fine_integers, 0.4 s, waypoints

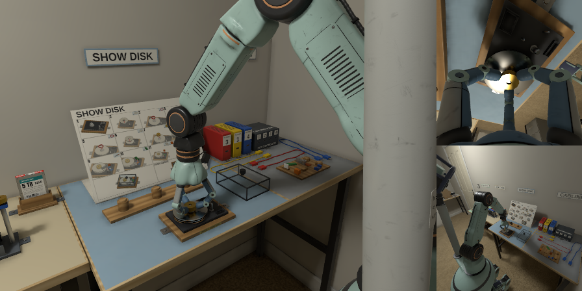R 418 132 41, 0 -1 -100, -100 6 -1, 30, tips 0 -23 132, 20 11 132, -20 11 132. Base. Camera -146 457 464, 75 -56 -35, -60 -80 0
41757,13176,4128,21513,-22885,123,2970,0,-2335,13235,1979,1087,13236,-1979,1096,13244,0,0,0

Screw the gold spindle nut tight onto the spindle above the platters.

41782,13195,3987,20961,-23403,133,1496,0,-2000,13092,1492,822,13013,-1432,840,13033,2,-3,-1
